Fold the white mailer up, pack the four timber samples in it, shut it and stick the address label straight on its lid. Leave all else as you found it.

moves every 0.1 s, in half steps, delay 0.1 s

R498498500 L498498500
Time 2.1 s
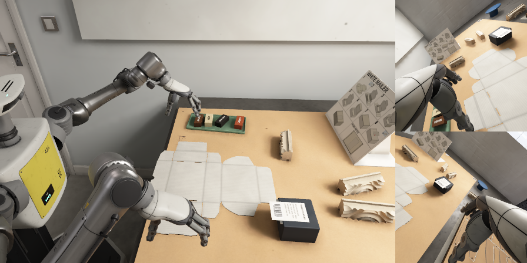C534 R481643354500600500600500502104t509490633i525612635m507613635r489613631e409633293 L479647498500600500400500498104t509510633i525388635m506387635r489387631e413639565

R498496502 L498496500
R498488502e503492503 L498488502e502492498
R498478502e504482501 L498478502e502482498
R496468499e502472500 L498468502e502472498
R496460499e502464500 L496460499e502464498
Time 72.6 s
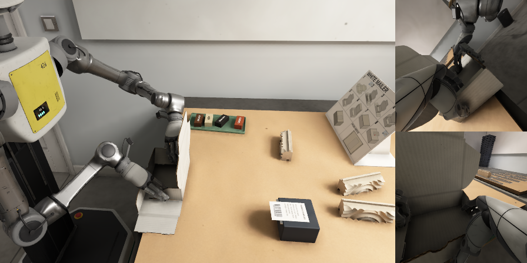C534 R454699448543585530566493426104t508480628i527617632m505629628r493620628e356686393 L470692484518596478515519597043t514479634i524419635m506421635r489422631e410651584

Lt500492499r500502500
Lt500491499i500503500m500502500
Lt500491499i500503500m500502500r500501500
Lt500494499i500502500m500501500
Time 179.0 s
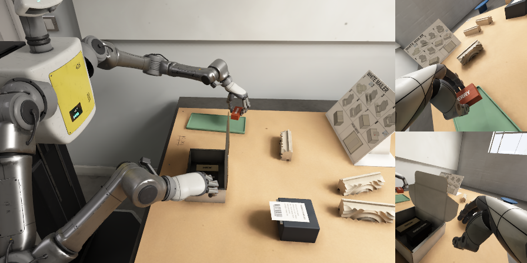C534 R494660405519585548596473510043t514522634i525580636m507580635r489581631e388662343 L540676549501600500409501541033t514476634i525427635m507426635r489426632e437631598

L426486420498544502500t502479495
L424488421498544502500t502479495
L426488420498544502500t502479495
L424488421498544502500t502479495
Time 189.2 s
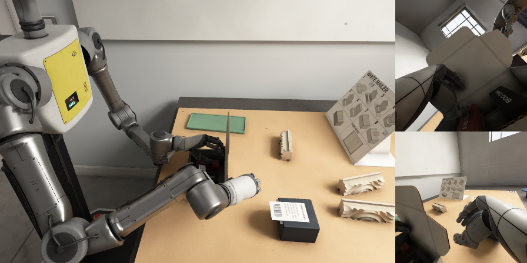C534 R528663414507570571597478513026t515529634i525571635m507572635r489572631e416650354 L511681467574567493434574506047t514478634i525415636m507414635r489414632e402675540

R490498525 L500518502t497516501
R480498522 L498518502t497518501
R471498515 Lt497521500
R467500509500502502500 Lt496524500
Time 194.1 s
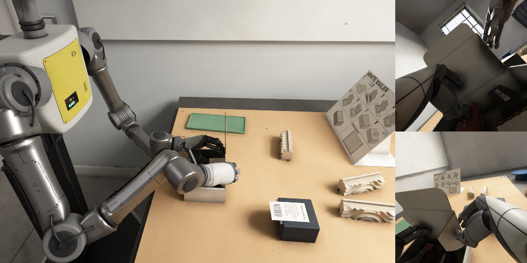C534 R514662426507568573600496494019t516534632i525569634m507570634r489568631e407660364 L511681468574567493433574506045t515476631i525415636m506414635r489414632e402675540

R487498449m500504501
R489498463i500502501m500501501
R494498482
hold
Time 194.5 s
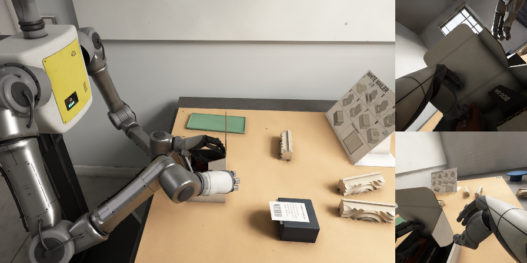C534 R512662418507569572600496494030t515528634i525574636m507574635r489574631e404658358 L511681468574567493433574507046t515476630i525415636m506414635r489414632e402675540

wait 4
R500500502
hold
hold
R500500502
hold
R496498502496500498500t500499500i500501500m500501500r500501500 L500510502t497517502i500502500m500502500r500502500
R474498502485502487500t499495500i500504500m500505500r500505500 L498498502500500496500t498509503i500506500m500505500r500505500
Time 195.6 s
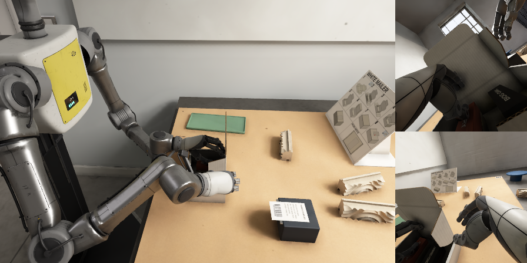C534 R512662418507570571600496494030t515528634i525574636m507574635r489575631e404658358 L511681468574567493433574506045t515476631i525415636m506415635r489415632e402675540

R448496505471504472500t499492500i500508500m500508500r500508500 L498484502499498494500t499505503i500509500m500508500r500509500
R425496511461506463500t498490500i500510500m500510500r500510500 L494474503499498492500t500500502i500510500m500510500r500510500
R416496522454510458500t499492500 L490464505499500492500t501494501i500506500m501505500r500506500
R417502540454516456500m500504500 L477462514496502498500t502490501i500505500m501505500r500505500e490498519
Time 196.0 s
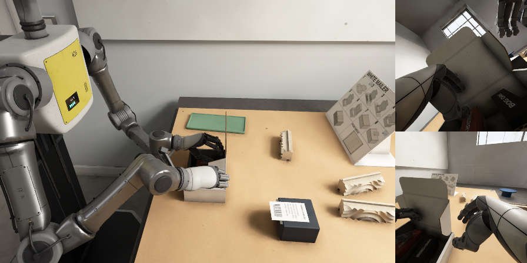C534 R500662419528582550595471494051t513518634i525585636m507584635r489585631e388665363 L511677468576564494436577506036t514478634i525426636m506425635r489425632e402675540

R427506557454520458500 L462460526493506509500t500499500i499503499m500501500e477498532
R441510578456526460500 L446456541491510517500t500495499i499506499m500504500e464494549
R458514592458528460500e411536665 L441452554488516523500t500498500i500501500m500502500e468488571
R486516606462526461500e454518631 L455456574483522532500t500497500m500501500e494470607
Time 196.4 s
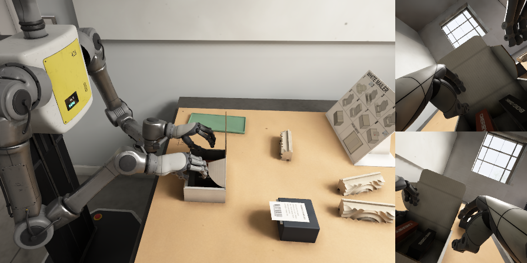C534 R489664431559579516581442492054t513516634i525585636m507586635r489586631e367676394 L500668475568571484428570506026t515471634i525431635m507428635r489428632e396673551

R516520609467522467500e510508583 L478462588480528540500t500492498i500502499m500502499e527442644
R554522585478514476500e570504524 L507470594478532544500t500499500i500499500m499500500e555410666
R579524551486508483500e612498476 L528478592476532546500m500499500e568378671
R578532523495504488500e612492450 L552484584474530545500i500497501m500499501e576358652
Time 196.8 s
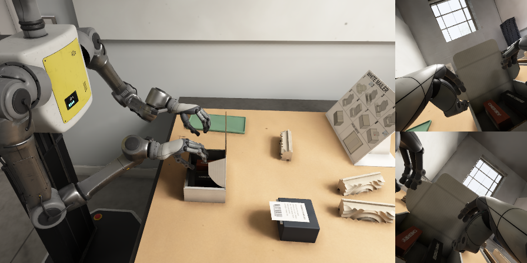C534 R499667448573568494568427494054t513516634i525585636m507586635r489586631e378677402 L499663493537583459413546515024t515469634i525430635m506429635r489428632e405656583

R559538509497500492500e593486445 L569486576472526541500e582348623
R538538503500498496500e568486454 L582490565471522537500
R524536502e542488476 L591494552473520531500
R514530499e519494492 L601500533476516520500
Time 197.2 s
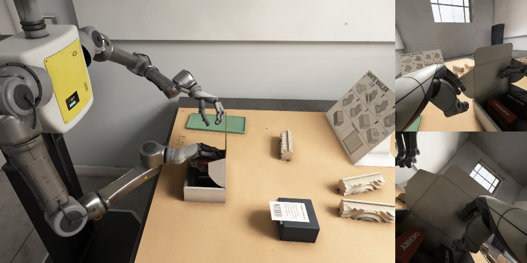C534 R509675450576565493564424495054t513516634i525585636m507586635r489586631e393674393 L514661505506579439407526525025t515470634i525428636m506428636r489428632e424625603

R504524500e508498499 L604504513481512510500
R500518498500500502500 L591508490486510503500
R498516496500500504500 L572506473492508499500
R498514496 L541504464
